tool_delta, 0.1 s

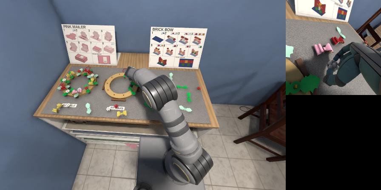R 20 607 528, -6 98 16, 93 0 37, 13, tips 14 21 90, 14 57 91, 5 37 58. Base. Camera 1502, 0 81 58, 100 0 0

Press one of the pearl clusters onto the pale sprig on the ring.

R559468485502500489496t500503499i500497500m500500499 B500500500
